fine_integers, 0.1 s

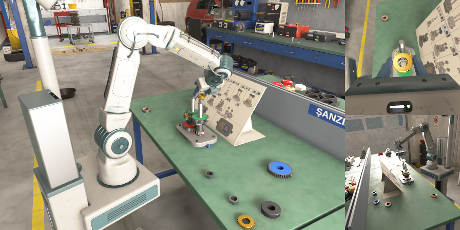R 501 -7 236, 18 68 -71, 97 -26 0, 50. Base. Camera -276 -767 644, 56 70 -43, 77 -63 -2
50062,-728,23585,-20144,-15460,-8340,5013,0,0,0

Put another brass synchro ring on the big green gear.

50064,-723,22676,-20141,-15464,-8348,3908,1,0,0
